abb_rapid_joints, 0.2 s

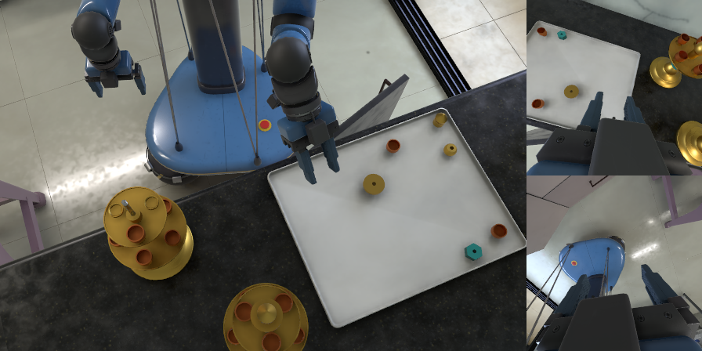R joints 2 -30 140 0 -110 -2, 240 -220 -1, 0 0 -100, 0 -100 0, 94. L joints -10 14 126 -22 -103 23, 562 212 186, 59 26 -76, 41 -91 1, 40. Torso joints 639. Base. Camera 910 74 1062, -37 3 -93, 8 100 0
T_ROB_R: MoveAbsJ [1.6,-30.4,139.9,0.0,-109.5,-1.5], vmax, fine, tool0;
T_ROB_R: g_MoveTo 94.0;
T_ROB_L: MoveAbsJ [-10.1,13.6,125.9,-21.8,-103.4,22.7], vmax, fine, tool0;
T_ROB_L: g_MoveTo 39.9;
Set_torso [639.2];
Set_base [0.0,0.0,0.0];

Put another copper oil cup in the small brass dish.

T_ROB_L: MoveAbsJ [-4.0,7.2,128.9,-18.6,-99.2,20.7], vmax, fine, tool0;
Set_base [0.0,0.1,0.0];
